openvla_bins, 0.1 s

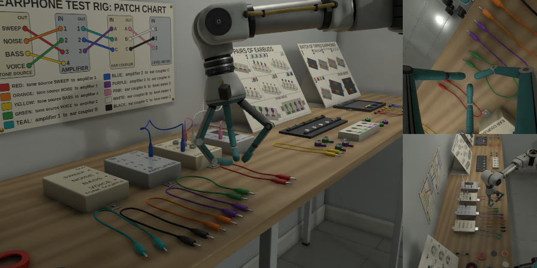R 78 78 828, 20 97 13, -83 9 54, 22, tips 0 -17 167, 15 8 167, -15 9 168. Base. Camera 318, 0 -97 -25

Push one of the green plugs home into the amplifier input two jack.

129 134 126 128 132 129 33 128 128 128 128 128 128 128 128 128 128 128 128
